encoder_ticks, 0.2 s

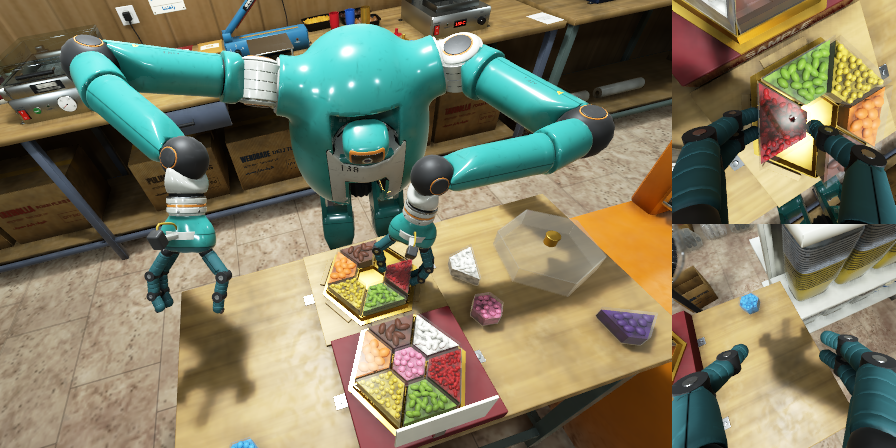R joints 131 92 -121 122 -115 56 -13, 528 -353 194, 63 -14 -76, -21 -98 0, 80, tips 0 -49 146, 12 48 147, -12 48 147. L joints 88 47 -70 113 -101 75 -26, 428 22 62, 13 -24 -96, -37 -91 17, 51, tips 0 34 145, 12 -34 147, -12 -34 147. Torso joints 468. Camera 858 -94 683, -69 0 -72, 9 99 -9
3542,3095,673,3435,744,2685,1901,80,0,-49,146,12,48,147,-12,48,147,3044,2587,1249,3336,902,2902,1749,51,0,34,145,12,-34,147,-12,-34,147,468

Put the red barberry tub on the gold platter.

3542,3095,673,3435,744,2685,1901,80,0,-48,146,12,48,147,-12,48,147,3035,2584,1243,3335,889,2895,1749,36,0,25,143,12,-26,146,-12,-26,146,468
